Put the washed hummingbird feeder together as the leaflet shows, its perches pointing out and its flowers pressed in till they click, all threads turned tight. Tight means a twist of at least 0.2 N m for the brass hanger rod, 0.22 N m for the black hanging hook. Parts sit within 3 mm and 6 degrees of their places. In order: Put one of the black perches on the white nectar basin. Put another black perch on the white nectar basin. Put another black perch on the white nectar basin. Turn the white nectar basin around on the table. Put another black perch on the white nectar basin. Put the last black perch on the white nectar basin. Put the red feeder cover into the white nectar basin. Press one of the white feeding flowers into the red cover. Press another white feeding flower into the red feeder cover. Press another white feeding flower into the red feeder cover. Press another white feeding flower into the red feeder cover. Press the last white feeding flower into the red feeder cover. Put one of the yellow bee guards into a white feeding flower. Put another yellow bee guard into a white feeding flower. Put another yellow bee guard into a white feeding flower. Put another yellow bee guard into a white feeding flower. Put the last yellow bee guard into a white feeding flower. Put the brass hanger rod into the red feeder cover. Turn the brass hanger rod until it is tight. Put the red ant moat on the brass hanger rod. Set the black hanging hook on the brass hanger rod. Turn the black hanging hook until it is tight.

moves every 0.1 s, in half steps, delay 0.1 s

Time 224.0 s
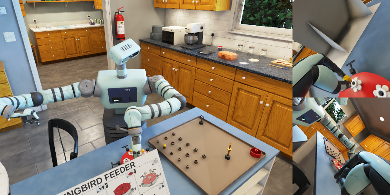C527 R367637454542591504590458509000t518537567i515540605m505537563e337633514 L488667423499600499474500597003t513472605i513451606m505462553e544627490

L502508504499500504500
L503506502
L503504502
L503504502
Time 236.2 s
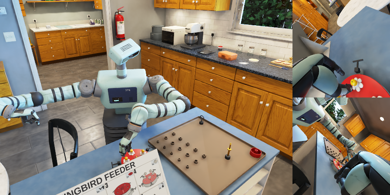C527 R367637454542591504590458509000t518537567i515540605m505537563e337633514 L476665432500600501557499582014t513479605i513442605m506463560e550632493

hold
Lt500504500i500495501m499500504
Lt500513501i501487502m499497518
Lt500523500i504476500m498481536
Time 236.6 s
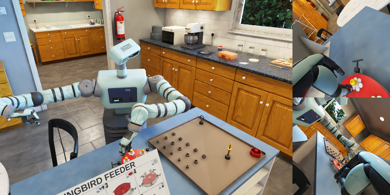C527 R367637454542591504590458509000t518537567i515540605m505537563e337633514 L476665432500600501557499582021t512483605i513436606m505463567e550632493

Lt500526499i504477499m499455539
Lt500520498i505482498m500455525
Li504491498m502466507
Lm502484500
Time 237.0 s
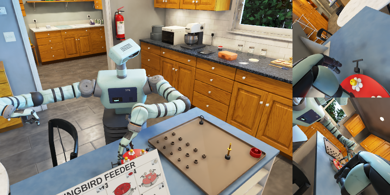C527 R367637454542591504590458509000t518537567i515540605m505537563e337633514 L476665432500600501557499582081t512509604i519412605m504418606e550632493

hold
hold
L519470504499488502500t500493501i500503501m500503500
L538444506499474502500t500488501i500508501m500509500
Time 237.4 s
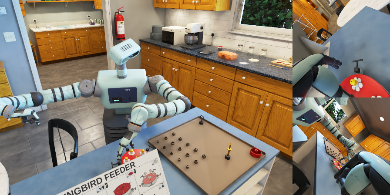C527 R367637454542590504590457509000t518537567i515540605m505537563e337633514 L479661432499600501551500586081t512506604i520413605m505413606e551631493

L560444510500466500500t500485501i500512501m500511500
L577458510500464500500t500488500i500509500m500511500
L586470509500464500500t500488500m500511500
L590478510501464498500t500487500i500506499m500512500
